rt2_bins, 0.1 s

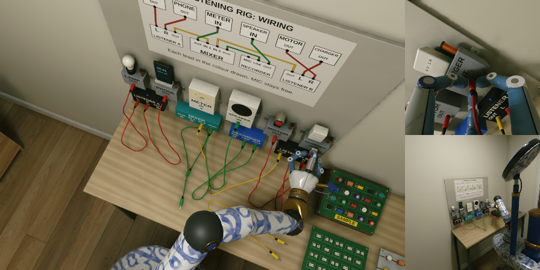R 681 -295 238, 100 1 -6, -6 0 -100, 18, tips 0 -17 131, 14 7 132, -14 9 131. Base. Camera 199 -93 1282, 35 13 -93, 38 -92 1

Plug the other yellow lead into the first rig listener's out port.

0 128 128 128 128 128 128 219 128 128 128 128 129 128 127 128 129 128 128 128
